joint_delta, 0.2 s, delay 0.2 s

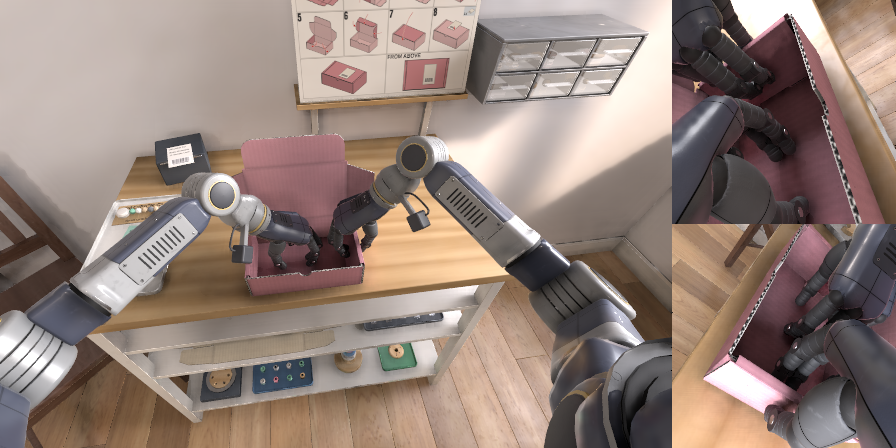R joints 43 60 -65 81 81 -84 -55, 515 -159 819, 5 -6 -100, 14 99 -5, 14, tips 15 34 123, 24 63 125, 7 63 125, -10 41 59, -21 40 53. L joints 16 65 -71 68 83 -67 -44, 528 -39 798, 4 0 -100, -7 100 0, 39, tips 14 -20 124, 23 -73 125, 6 -75 126, -10 -40 66, -21 -39 59. Torso joints 472. Base. Head -14 46. Camera 111 -20 1335, 67 -17 -72, -24 -97 0

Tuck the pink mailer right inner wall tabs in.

R520473523489534506454486t503523492i498485495m499484494r500501498l500501499 L501493496495498503492505t500504501i501497501m499502499r500501499l500500500 B500500500
